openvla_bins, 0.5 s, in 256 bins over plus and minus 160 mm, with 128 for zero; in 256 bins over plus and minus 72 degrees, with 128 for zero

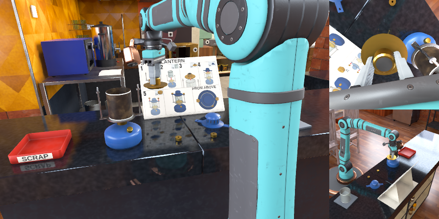R -37 -119 864, 3 93 36, -39 34 -86, 41. Camera 1224, -3 -93 -36

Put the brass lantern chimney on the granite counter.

152 209 159 129 140 133 3
